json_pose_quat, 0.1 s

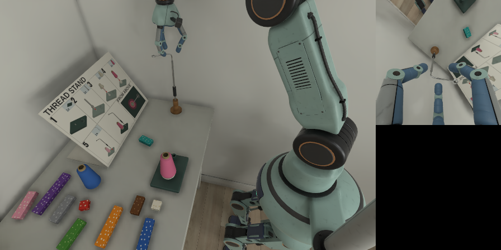R 504 -205 343, -1 1 -100, 95 32 0, 49, tips 0 -33 146, 28 16 146, -28 17 147. Base. Camera 209 419 668, 23 -64 -73, -94 -33 -1
{"arm": {"position": [0.504, -0.205, 0.343], "rotation": [0.006, -0.581, -0.814, -0.002], "gripper": 0.049, "thumb": [0.000, -0.033, 0.146], "index": [0.028, 0.016, 0.146], "middle": [-0.028, 0.017, 0.147]}, "base": [0.000, 0.000, 0.000]}

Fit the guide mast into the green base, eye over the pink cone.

{"arm": {"position": [0.514, -0.235, 0.336], "rotation": [0.005, -0.487, -0.873, -0.002], "thumb": [0.000, -0.032, 0.146], "index": [0.027, 0.016, 0.147], "middle": [-0.028, 0.017, 0.146]}}
